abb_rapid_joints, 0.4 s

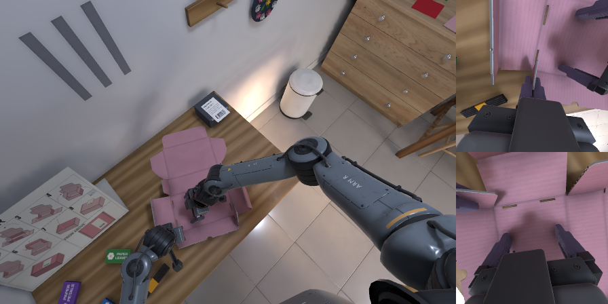R joints 49 10 -106 69 -31 -15 51, 367 78 20, 3 42 -91, 100 -7 0, 93. L joints -18 15 -18 106 -36 -78 52, 287 160 62, 7 -1 -100, -8 -100 1, 6. Torso joints 580. Base. Camera 212 -21 927, 34 -14 -93, -38 -93 0
T_ROB_R: MoveAbsJ [49.3,9.5,-106.3,69.2,-30.8,-14.8,50.9], vmax, fine, tool0;
T_ROB_R: g_MoveTo 93.4;
T_ROB_L: MoveAbsJ [-17.8,14.6,-17.8,106.2,-35.5,-78.3,52.3], vmax, fine, tool0;
T_ROB_L: g_MoveTo 6.5;
Set_torso [580.2];
Set_base [0.0,0.0,0.0];

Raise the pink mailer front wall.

T_ROB_R: MoveAbsJ [48.9,9.2,-106.7,68.4,-30.4,-14.6,50.4], vmax, fine, tool0;
T_ROB_R: g_MoveTo 93.6;
T_ROB_L: MoveAbsJ [-6.8,-7.4,1.7,90.2,-44.1,-102.1,39.2], vmax, fine, tool0;
T_ROB_L: g_MoveTo 0.0;
Set_base [-0.1,0.1,0.0];
